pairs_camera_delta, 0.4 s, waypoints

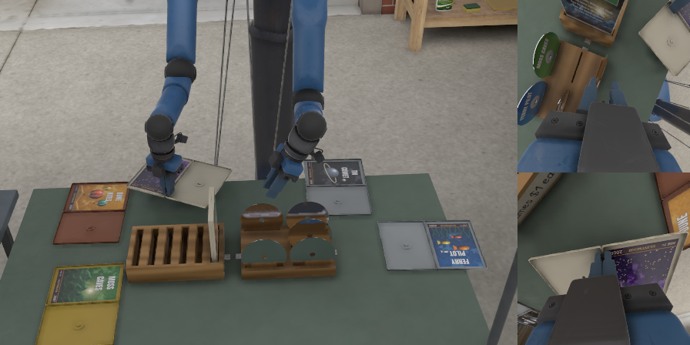R -268 49 1915, 2 78 63, -93 -22 31, 5. L 32 45 1749, -46 73 50, -21 -64 74, 27. Base. Camera 1303, -2 -78 -63

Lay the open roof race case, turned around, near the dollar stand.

R: position x=+41 y=+19 z=+15 rotation rx=-0.4 ry=-14.0 rz=-11.2 grip=-5 | L: position x=+13 y=+38 z=+20 rotation rx=-2.4 ry=+7.4 rz=+7.3 | base forward=+0 left=+0 turn_left=+0.0
